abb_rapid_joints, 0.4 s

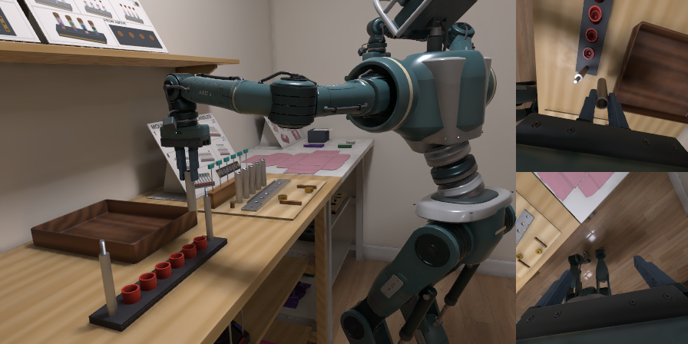R joints 143 49 -112 111 -52 97 -123, 361 -208 343, 0 0 -100, 0 -100 0, 110. L joints 87 102 -79 90 90 -97 -73, 290 620 171, 0 0 -100, 87 49 0, 21. Torso joints 378. Base. Camera -529 1016 377, 78 -58 -23, -60 -80 -5
T_ROB_R: MoveAbsJ [142.9,48.6,-112.3,110.6,-52.2,96.7,-122.6], vmax, fine, tool0;
T_ROB_R: g_MoveTo 110.0;
T_ROB_L: MoveAbsJ [86.9,102.3,-79.5,89.9,90.4,-97.4,-72.8], vmax, fine, tool0;
T_ROB_L: g_MoveTo 20.7;
Set_torso [378.1];
Set_base [0.0,0.0,0.0];

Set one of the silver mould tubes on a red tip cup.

T_ROB_R: MoveAbsJ [142.8,48.5,-112.3,110.5,-52.3,96.7,-122.6], vmax, fine, tool0;
T_ROB_L: MoveAbsJ [86.9,112.1,-81.6,92.3,90.9,-95.3,-80.2], vmax, fine, tool0;
T_ROB_L: g_MoveTo 10.2;
Set_base [0.0,-0.1,0.0];
